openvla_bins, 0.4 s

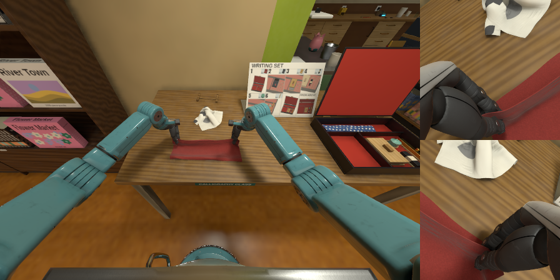R 120 6 694, -17 82 55, 0 -56 83, 0, tips 16 43 126, 22 54 126, 4 49 127. L -163 2 694, 17 82 55, -1 56 -83, 0, tips 14 -39 125, 21 -51 126, 3 -50 126. Base. Head 0 49. Camera 1363, 0 -66 -75

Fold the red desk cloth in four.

129 129 136 118 128 128 0 128 128 128 128 128 128 128 128 128 129 129 136 119 128 127 1 128 128 128 128 128 128 128 128 128 128 128 128 128 128
